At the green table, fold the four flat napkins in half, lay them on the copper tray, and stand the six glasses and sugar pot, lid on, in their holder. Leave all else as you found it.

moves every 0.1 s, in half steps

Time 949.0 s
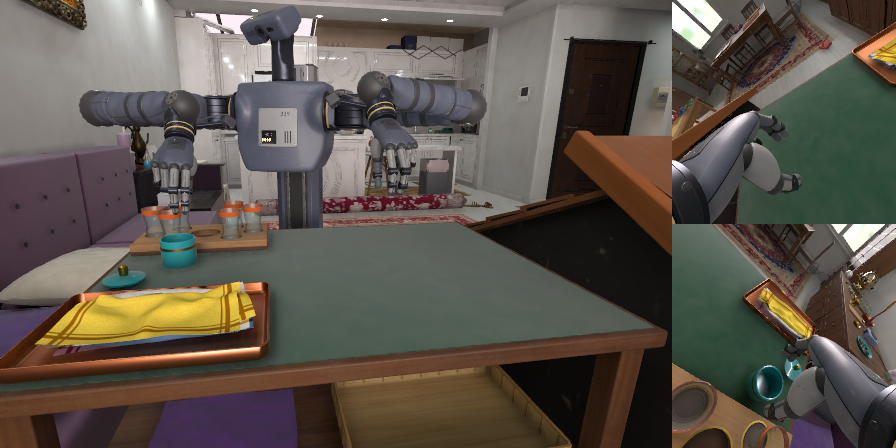C516 R419541438494600499520500402079t515500624i524594625m507594625r490540566l479539560e346493500 L525531435500600500467500594062t515492624i524415626m506415625r490460566l478461559e585491501

R481520475500520503500
R488526486499510502500
R495530493
R497530498e500506500
R500532500e500506500
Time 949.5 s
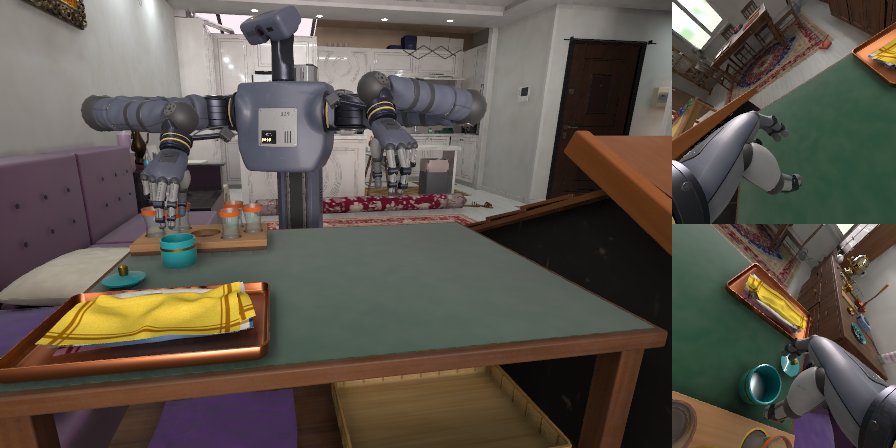C516 R416547433492600500508500400082t514498624i524596625m507595625r490540566l479539560e347496499 L525531435500600500467500594062t515492624i524415626m506415625r490460566l478461559e585491501

R500532500e500506500
R500532500
R500532500
R502530501
R502528501
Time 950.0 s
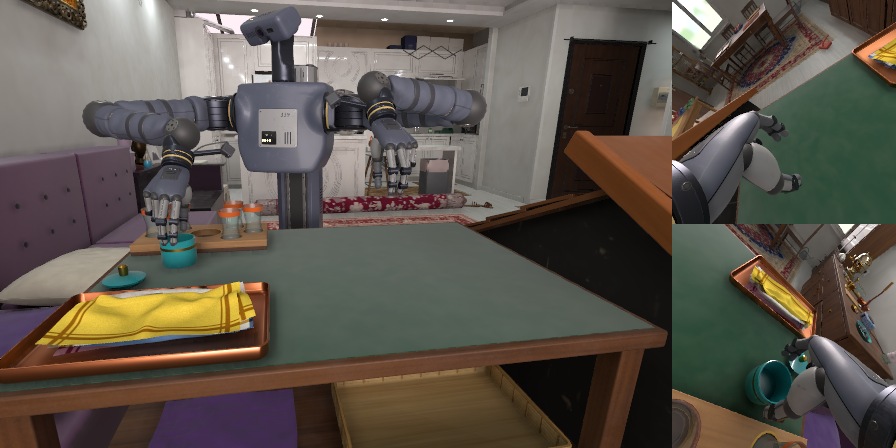C516 R416556433492600500509500400082t514498624i524596625m507595625r490540566l479539560e348500499 L525531435500600500467500594062t515492624i524415626m506415625r490460566l478461559e585492501

R500524500
R499518502
R499512502
hold
R500504500
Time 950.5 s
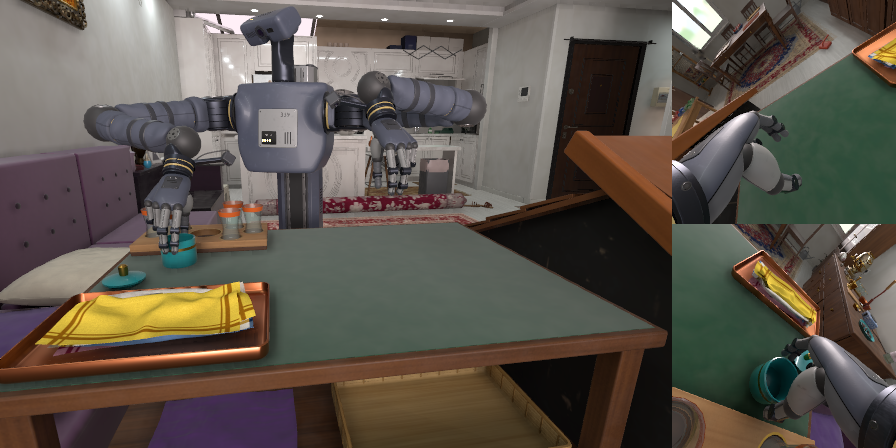C516 R416560433492600499509500400082t514498624i524596625m507595625r490540566l479539560e348502499 L525531435500600500467500594062t515492624i524415626m506415625r490460566l478461559e585492501

hold
hold
Rt501505500i500495500m500494500
hold
Ri500495500m500495500
Rt500504500i500495500m500495500
